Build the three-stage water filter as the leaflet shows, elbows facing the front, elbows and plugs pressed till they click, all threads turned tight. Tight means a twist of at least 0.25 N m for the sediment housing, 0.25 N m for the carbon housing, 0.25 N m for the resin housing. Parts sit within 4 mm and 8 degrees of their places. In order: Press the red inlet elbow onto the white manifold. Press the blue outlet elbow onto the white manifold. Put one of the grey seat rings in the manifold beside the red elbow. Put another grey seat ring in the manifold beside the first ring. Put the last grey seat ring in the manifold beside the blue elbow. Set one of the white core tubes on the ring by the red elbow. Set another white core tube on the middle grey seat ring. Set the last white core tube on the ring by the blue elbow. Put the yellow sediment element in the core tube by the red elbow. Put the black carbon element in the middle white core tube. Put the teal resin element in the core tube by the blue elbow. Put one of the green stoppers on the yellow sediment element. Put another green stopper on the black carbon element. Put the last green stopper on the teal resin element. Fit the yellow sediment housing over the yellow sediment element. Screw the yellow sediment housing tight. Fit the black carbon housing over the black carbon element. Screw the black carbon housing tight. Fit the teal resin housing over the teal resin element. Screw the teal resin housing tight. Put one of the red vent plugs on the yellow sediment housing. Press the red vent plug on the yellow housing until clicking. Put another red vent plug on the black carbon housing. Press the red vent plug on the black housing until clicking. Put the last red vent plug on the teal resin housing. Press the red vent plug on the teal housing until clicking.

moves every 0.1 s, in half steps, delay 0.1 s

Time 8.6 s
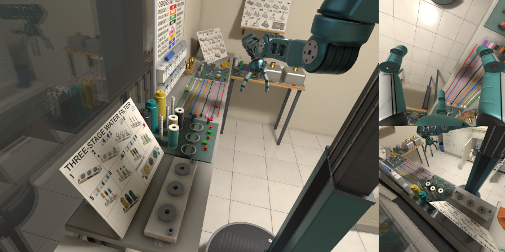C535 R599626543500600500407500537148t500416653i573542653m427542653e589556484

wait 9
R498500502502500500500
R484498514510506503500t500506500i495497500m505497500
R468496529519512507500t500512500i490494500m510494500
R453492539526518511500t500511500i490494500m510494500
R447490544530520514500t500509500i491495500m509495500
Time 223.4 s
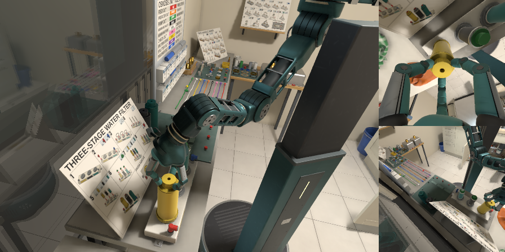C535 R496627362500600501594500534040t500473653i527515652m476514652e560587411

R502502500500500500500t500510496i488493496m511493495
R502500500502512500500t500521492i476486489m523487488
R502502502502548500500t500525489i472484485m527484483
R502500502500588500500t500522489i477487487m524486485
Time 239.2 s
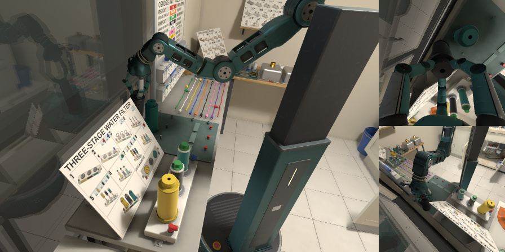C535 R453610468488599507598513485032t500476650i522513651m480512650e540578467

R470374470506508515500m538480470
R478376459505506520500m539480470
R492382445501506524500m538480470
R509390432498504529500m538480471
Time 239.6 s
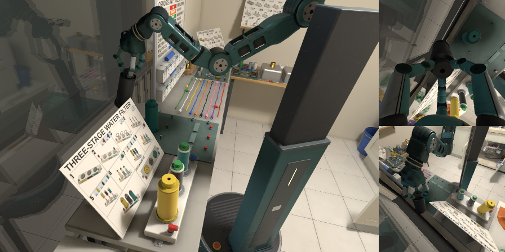C535 R446584461476596512594526480032t500476650i522513651m480512650e533569461

R529404417492502527500m538480471
R544422405489498522500m538481471
R557448397485492510500m538481471
R562470393485488496500m538481471
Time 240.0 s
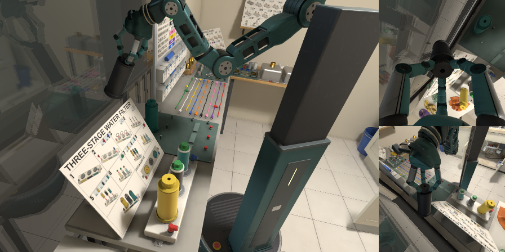C535 R452566443460591506589541478032t500476650i522513651m479512650e535568451

R568494392489484481500m538481471
R573512395493482475500m538481471
R578532403498480472500m538481471
R582546406502478473500m539481471
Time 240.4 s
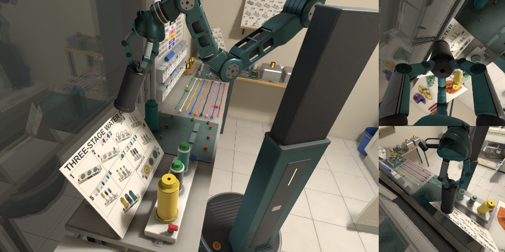C535 R467566421471595495595528486032t500476650i522513651m479512650e538567441

R583554412505476477500m539481471
R583556414507474479500m539481471
R584552418509472479500t500530482m539481471
R584552418509470479500m539482471
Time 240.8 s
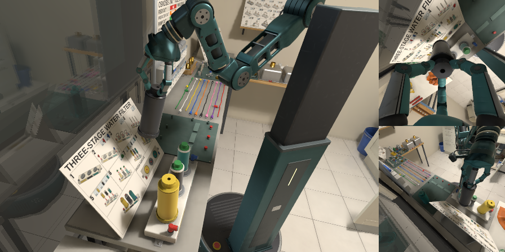C535 R484577403487599496599513503032t500476650i522513651m480512650e545570433

R575546429510474483500m539482471
R565540441508478485500m539481471
R547534459507484489500t500531482m539481471
R529528474503488494500m539481470
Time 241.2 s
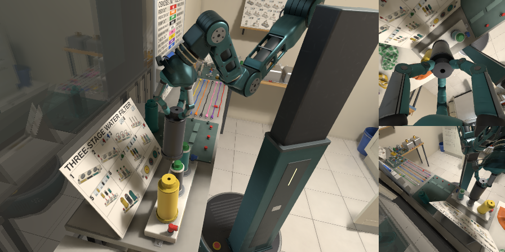C535 R499586389500600502598500521032t500476650i522513651m480512650e552572426

R513516488502494498500m539482470
Rm539482471
Rm539482471
Rm539482471
Rm539482471
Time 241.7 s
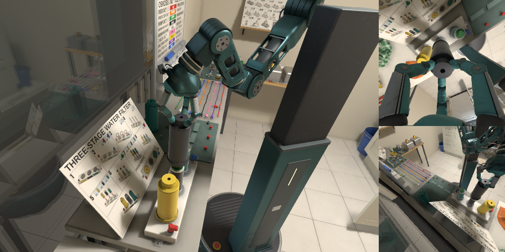C535 R502590387501600504597498525032t500476650i522513651m480512650e555573425

Rm539482471
Rt501530483m539482472
Rm539482472
Rm539482472
Rm539482472
Rm539482472
Rm539483472
Rm539483472
R500504502500500498500m539483472
R500512502m539483472
R500520502t501530483i459477466m539483472
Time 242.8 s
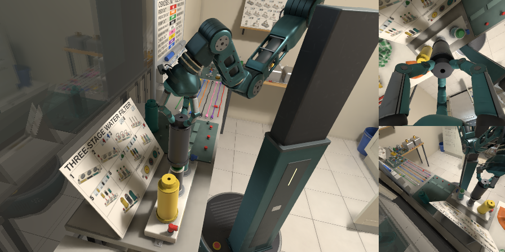C535 R502590387502600503597497525032t500476650i522513651m479512650e554573425

R502532500m539483472
R502548500t501530483m539483472
R502564500t501530483m539483472
R500578500t501530483i459477466m539483472
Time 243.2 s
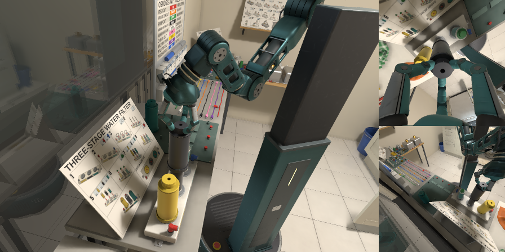C535 R502598387502600503597497525032t500476650i522513651m479512650e556576427

R500584500t501530483m539483472
R500586502t501530483i459477466m539483472
R500576502t501530483m539483472
R500562502t501530483i459477466m539483472
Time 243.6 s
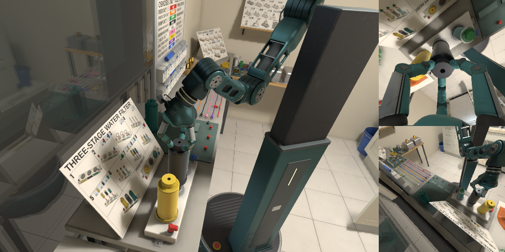C535 R502615387503600504597497525032t500476650i522513651m479512650e561583431

R500542500m539483472
R500526500m539483472
R502518500t501529483m539483472
R502514500t501529483m539483472
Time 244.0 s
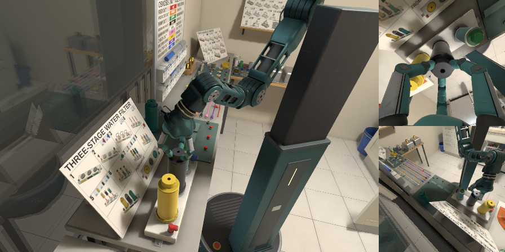C535 R502624387502600503597497525032t500476650i522513651m479512650e563585434

R500510500t501529483i459477466m539483472
Rt501530483m539483471
Rt501530483m539483471
Rt501530483m539483471
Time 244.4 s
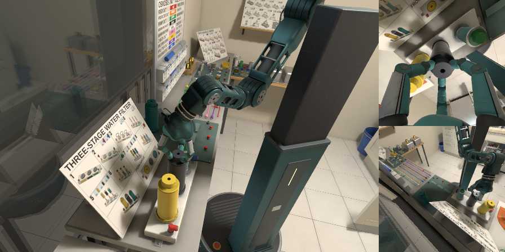C535 R502625387502600503597497525032t500476650i522513651m480512650e563586434

Rt501530483i459477467m539483472
R501504504498504500500t501527485i461478470m537485475
R501504506494514503500t501526486i463479472m535486477
R503502506494538503500t501525488i464480474m534487479
R503502504498572502500t501524488i465480475m533487479
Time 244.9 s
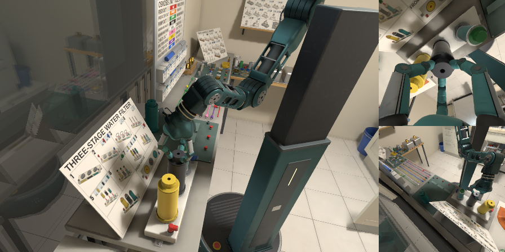C535 R502625387501600501598499521032t500476650i522513651m479512650e564586434

R501502504500596500500t501524488i466481476m533488480
R503502504500606500500i466481477m532488481
R503500504500606500500t501523488i467481477m532489481
R502500502502606500500t501523489i467482478m532489481
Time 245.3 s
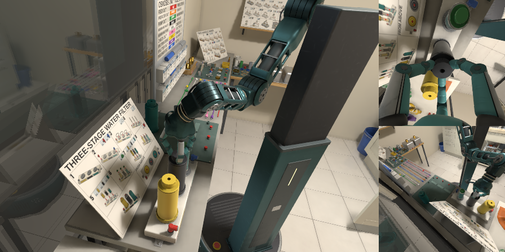C535 R502625387500600499589499455033t500475651i522513651m479512651e562581429

R502500502502606500500t500512495i482490491m517494492
R502500502502606500500t500501500i499500500m501500500
R503498504500582500500t500499500i501500500m499500500
R502498502500538500500t500499500m499501500
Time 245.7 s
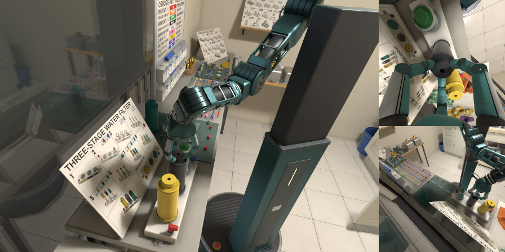C535 R502625388501600500536500407036t500474651i523513651m478513651e554568420

R502498500500480500500t500498500i501501500m499500500
R502498500500428500500t500498500i502501500m499501500
R502498502500394500500
R502498502498384502500
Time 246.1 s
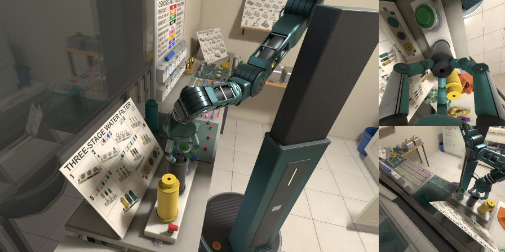C535 R502625388501600500556499417041t500471651i525514651m475514651e555569421

R500500502498382502500m499500500
R500500502500382500500t500499500m498501500
R498500502500382500500t500498501i498499501m502499501
R498500500498382500500m498501501
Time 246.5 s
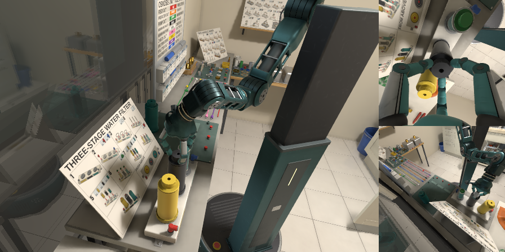C535 R502625388501600500599499486042t500470651i526515651m474515651e563583430

R498500502498410502500t500498501
Rt500501500i499500500m501500500
R502500500500518500500t500512496i487493494m515491494
R502502500500572498500t500502500i499499500m502499500
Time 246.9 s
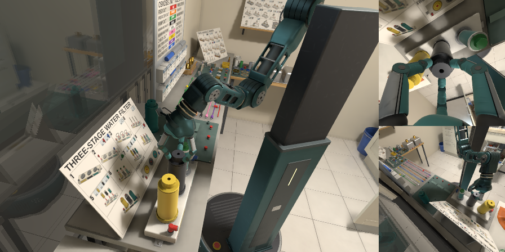C535 R502625388500600500594500534042t500469652i524514652m474515652e564588437

R500500498502604500500
R500500500502616500500t500510496i488493495m513492494
R500500498502618500500t500522490i474485485m527484485
R498500500500618502500t500527487i467481478m533481478
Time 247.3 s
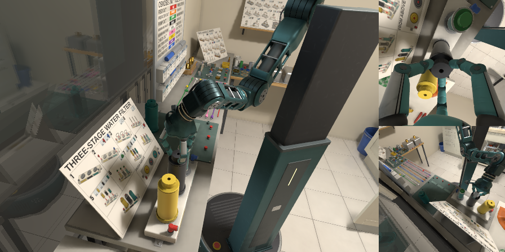C535 R502625388501600500593499464035t500473651i522513652m477513652e563583430

R498498498502618502500t500513495i483490491m517490491
R498498500502618500500t500498501i501501501m499501501
R496498503502592500500t500497501i502501501m498501501
Rt500497500i503501500m497501500
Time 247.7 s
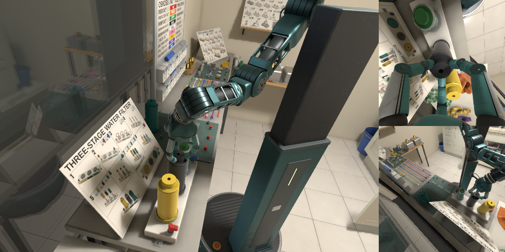C535 R502625387500600500538500408037t500473652i522513652m477513652e555569421

R498500502500484498500t500497500i502501500m498501500
R500500500498430498500t500497500i502501499m497501500
R502500502500394500500t500499500
R504500501500382500500
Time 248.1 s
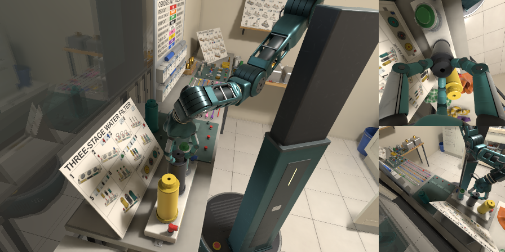C535 R502625388501600500556499417043t500469652i526515652m474515652e555569421

R502500502500382500500t500499500i502501500m498501500
R500502502500384500500
R500502502500384500500t500503501i497498501m504498501
R500502502498382500500t500503501i497498501m504498501
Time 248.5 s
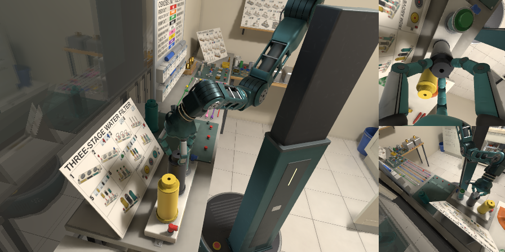C535 R502625388501600500599499485047t500468652i527516652m472516652e563583430

R498500502498408502500t500504500m504498500
Ri497498499m504498498
R500500500500518500500t500512495i485491493m516491492
R500500500500572498500t500520491i475486486m526485486
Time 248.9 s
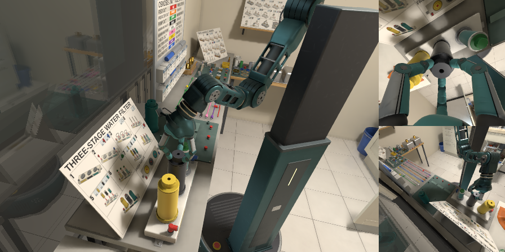C535 R502625388500600500594500534038t500472652i524514652m476514652e565588437

R500500500502606498500t500517493i480488490m522487489
R500500500502618500500t500519492i477487488m524486487
R500498500502618500500t500522490i474485485m527484484
R498498500500618500500t500524488i471483482m530483481
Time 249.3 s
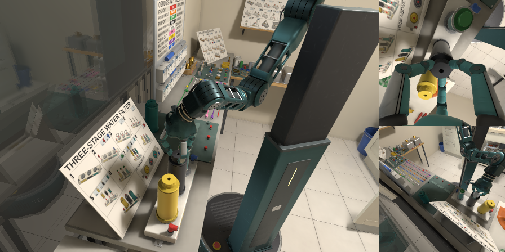C535 R502625388501600500593499464034t500474651i521512651m478513651e563583430

R498498500500618500500t500513495i485491492m516491492
R498498500502618500500t500499500i501500500m500500501
R498498502502590500500m499501500
Rt500498500i501501500m499501500
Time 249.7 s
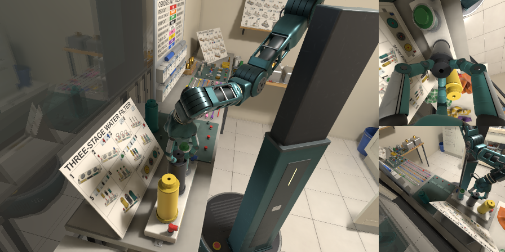C535 R502625387500600500538500407036t500473651i523513652m477513652e555569421

R498500502500484500500t500498500i501501500m499501499
R500500500498430498500t500497500i501501499m499501499
R502500502498394498500t500498500i501501500m498501500
R502500502498382500500i501500499
